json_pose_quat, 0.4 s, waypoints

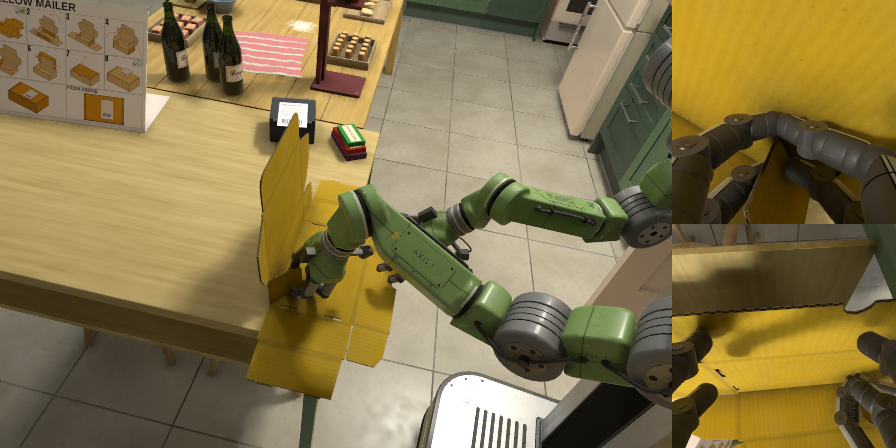R 451 -59 812, 67 17 -72, -16 98 8, 95, tips 21 -54 147, 18 56 147, -18 56 147, -18 -57 147. L 591 78 799, 37 -2 -93, -57 78 -25, 0, tips 18 1 142, 18 -8 144, -18 -8 146, -18 8 147. Base. Camera 401 626 1538, 18 -69 -70, -94 -33 9
{"right": {"position": [0.451, -0.059, 0.812], "rotation": [0.368, -0.061, 0.925, 0.066], "gripper": 0.095, "thumb": [0.021, -0.054, 0.147], "index": [0.018, 0.056, 0.147], "middle": [-0.018, 0.056, 0.147], "ring": [-0.018, -0.057, 0.147]}, "left": {"position": [0.591, 0.078, 0.799], "rotation": [0.175, -0.323, 0.927, -0.073], "gripper": 0.000, "thumb": [0.018, 0.001, 0.142], "index": [0.018, -0.008, 0.144], "middle": [-0.018, -0.008, 0.146], "ring": [-0.018, 0.008, 0.147]}, "base": [0.000, 0.000, 0.000]}

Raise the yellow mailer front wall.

{"right": {"position": [0.381, -0.068, 0.773], "rotation": [0.362, -0.010, 0.929, 0.075], "gripper": 0.070, "thumb": [0.019, -0.041, 0.147], "index": [0.018, 0.039, 0.148], "middle": [-0.018, 0.038, 0.148], "ring": [-0.018, -0.038, 0.148]}, "left": {"position": [0.591, 0.077, 0.775], "rotation": [0.178, -0.319, 0.929, -0.064], "thumb": [0.018, -0.011, 0.136], "index": [0.018, 0.019, 0.130], "middle": [-0.018, 0.018, 0.130], "ring": [-0.018, -0.021, 0.129]}, "base": [0.000, 0.000, -0.001]}
